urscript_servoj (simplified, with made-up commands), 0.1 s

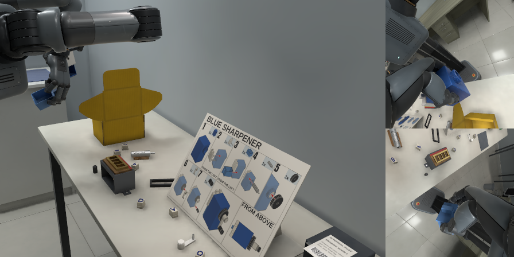R joints 79 62 -81 129 -72 83 0, 270 -38 285, -19 58 -79, -35 -79 -50, 45, tips 17 14 123, 26 75 124, 6 75 124, -14 43 56. L joints 78 58 -59 113 124 -104 -109, 442 102 354, 16 -9 -98, 98 -6 17, 51, tips 17 -15 124, 27 -82 125, 6 -82 125, -16 -82 121. Torso joints 766. Base. Camera -532 -1047 661, 81 46 -37, 50 -86 3
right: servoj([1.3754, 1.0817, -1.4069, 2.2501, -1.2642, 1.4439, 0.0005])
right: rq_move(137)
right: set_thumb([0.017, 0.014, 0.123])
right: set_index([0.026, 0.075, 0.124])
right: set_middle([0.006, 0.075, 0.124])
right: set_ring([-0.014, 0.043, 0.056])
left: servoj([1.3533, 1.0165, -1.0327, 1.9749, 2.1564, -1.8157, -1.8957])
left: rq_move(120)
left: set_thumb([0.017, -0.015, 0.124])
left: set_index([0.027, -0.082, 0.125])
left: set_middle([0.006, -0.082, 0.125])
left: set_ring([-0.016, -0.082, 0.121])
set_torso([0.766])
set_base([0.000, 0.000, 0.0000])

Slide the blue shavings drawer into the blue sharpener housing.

right: servoj([1.3245, 1.2005, -1.3714, 2.1961, -1.1529, 1.3817, 0.0825])
right: rq_move(175)
right: set_thumb([0.020, 0.041, 0.118])
right: set_index([0.025, 0.061, 0.122])
right: set_middle([0.006, 0.061, 0.120])
right: set_ring([-0.013, 0.043, 0.056])
left: servoj([1.3503, 1.0168, -1.0341, 1.9762, 2.1529, -1.8130, -1.8972])
left: rq_move(158)
left: set_thumb([0.024, -0.070, 0.099])
left: set_index([0.025, -0.048, 0.116])
left: set_middle([0.006, -0.063, 0.120])
left: set_ring([-0.019, -0.074, 0.120])
set_torso([0.769])
set_base([0.000, 0.000, 0.0002])
